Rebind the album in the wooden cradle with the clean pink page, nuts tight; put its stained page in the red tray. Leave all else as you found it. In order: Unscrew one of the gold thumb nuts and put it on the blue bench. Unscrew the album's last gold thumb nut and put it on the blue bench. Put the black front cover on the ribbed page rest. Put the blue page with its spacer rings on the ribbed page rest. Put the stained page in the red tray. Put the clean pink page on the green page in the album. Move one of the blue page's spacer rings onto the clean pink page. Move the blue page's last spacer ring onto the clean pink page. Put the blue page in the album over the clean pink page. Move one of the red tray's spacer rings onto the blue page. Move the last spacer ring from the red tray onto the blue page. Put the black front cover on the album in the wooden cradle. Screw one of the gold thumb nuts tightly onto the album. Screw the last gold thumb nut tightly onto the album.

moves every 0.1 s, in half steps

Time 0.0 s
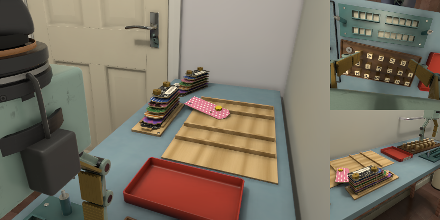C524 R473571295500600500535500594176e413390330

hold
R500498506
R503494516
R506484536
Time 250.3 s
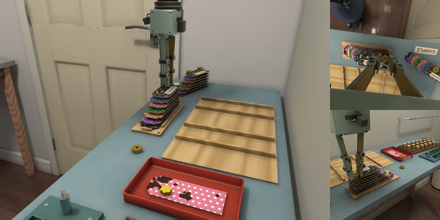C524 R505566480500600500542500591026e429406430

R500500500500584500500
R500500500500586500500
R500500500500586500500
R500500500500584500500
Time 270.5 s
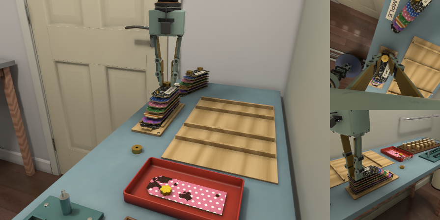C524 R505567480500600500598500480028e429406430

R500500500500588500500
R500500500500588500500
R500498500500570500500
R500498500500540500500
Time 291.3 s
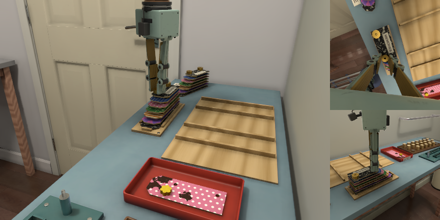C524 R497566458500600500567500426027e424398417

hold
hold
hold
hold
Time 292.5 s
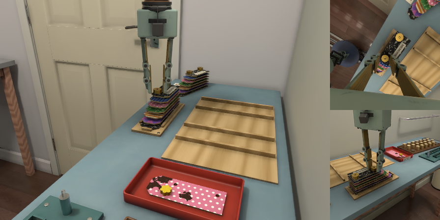C524 R497566458500600500600500509038e424398417

R500500500500416500500
R500500500500416500500
R500500500500416500500
R500500500500416500500
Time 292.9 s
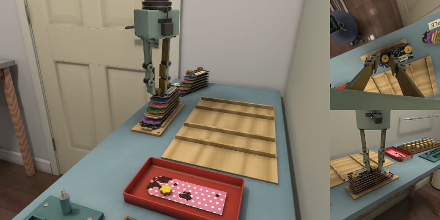C524 R497565458500600500572500570038e423397417

R500500500500416500500
R500500500500416500500
R500500500500416500500
R500500500500416500500
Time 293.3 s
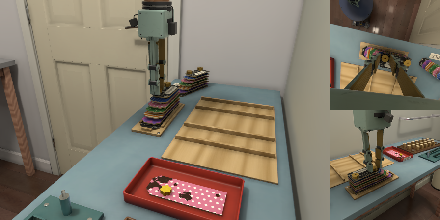C524 R497565458500600500519500598038e424397417

R500500500500416500500
R500500500500416500500
R500500500500416500500
R500500500500416500500
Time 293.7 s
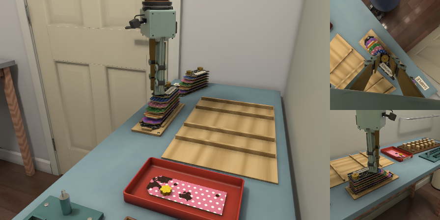C524 R497565458500600500460500592038e424398417

R500500500500416500500
R500500500500416500500
R500500500500416500500
R500500500500416500500
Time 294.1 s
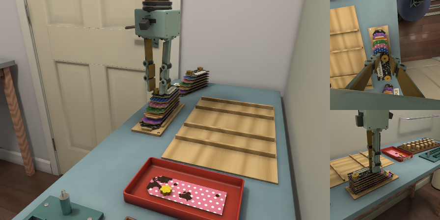C524 R497565458500600500419500559038e424398417

R500500500499416498500
R500500500499416498500
R500500500500416500500
R500500500500416500500
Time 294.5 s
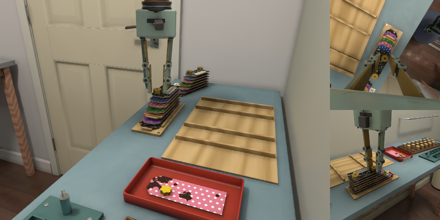C524 R497565458500600500400500494038e423398417

R500500500500416500500
R500500500500416500500
R500500500500416500500
R500500500500416500500
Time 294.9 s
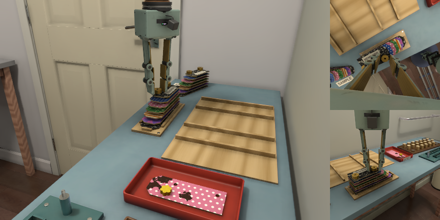C524 R497566458500600500417500445038e424398417

R499500498500416500500
R500500500500416500500
R500500500500416500500
R500500500500416500500
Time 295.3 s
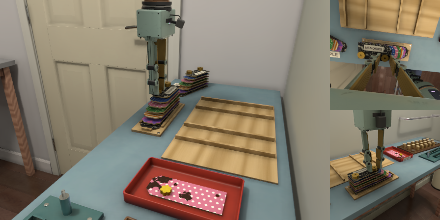C524 R497565458500600500463500407038e424398417

R500500500500416500500
R500500500500416500500
R500500500500424500500
R500500500500456500500
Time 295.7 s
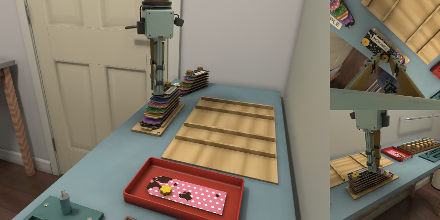C524 R497566458500600500526500403038e423398417

R500500500500486500500
R500500500
R500500500500500500479
hold
